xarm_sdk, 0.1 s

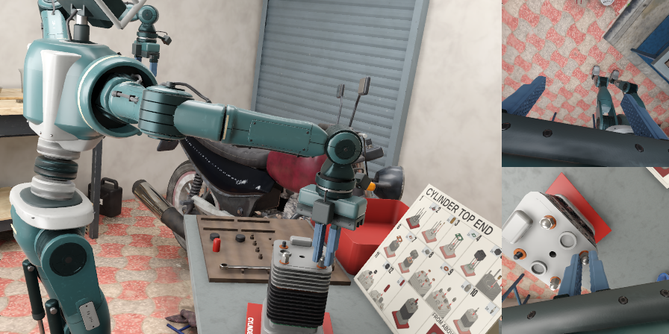R 252 -710 203, 1 0 -100, 39 -92 0, 12. L 356 348 370, 0 0 -100, 0 -100 0, 110. Base. Camera -396 -1345 592, 57 78 -26, 82 -56 12
right.set_servo_cartesian([252.4, -710.1, 202.8, 179.9, -0.5, 23.2])
right.set_gripper_position(95)
left.set_servo_cartesian([356.4, 348.3, 370.5, 180.0, 0.0, 0.1])
left.set_gripper_position(850)
base.move(0.0, 0.0, 0.0)

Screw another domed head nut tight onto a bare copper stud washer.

right.set_servo_cartesian([251.5, -710.4, 203.1, 179.9, -0.5, 1.4])
right.set_gripper_position(2)
left.set_servo_cartesian([356.2, 348.2, 370.7, 180.0, 0.0, 0.1])
base.move(-0.1, -0.1, 0.0)
